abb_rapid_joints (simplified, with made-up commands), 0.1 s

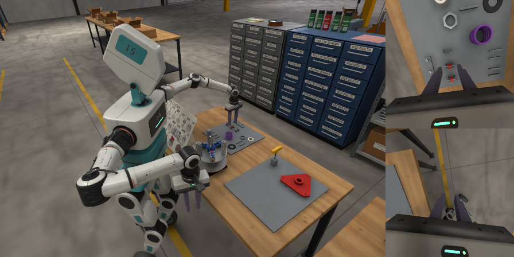R joints 129 66 -122 114 -75 88 -77, 399 -328 1028, 0 0 -100, -86 -50 0, 30. L joints 92 66 -118 54 -73 69 -58, 459 610 845, 0 0 -100, -68 -73 0, 49. Torso joints 385. Base. Camera 579 -878 1789, -24 80 -56, 97 25 -5
T_ROB_R: MoveAbsJ [128.9,66.3,-121.5,113.6,-74.7,88.5,-77.3], v10, fine, tool0;
T_ROB_R: g_MoveTo 30.0;
T_ROB_L: MoveAbsJ [92.1,66.1,-118.5,54.3,-73.2,69.4,-57.9], v10, fine, tool0;
T_ROB_L: g_MoveTo 48.7;
Set_torso [384.6];
Set_base [0.0,0.0,0.0];

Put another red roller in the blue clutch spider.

T_ROB_L: MoveAbsJ [88.6,64.8,-118.1,52.5,-71.7,66.9,-58.0], v150, fine, tool0;
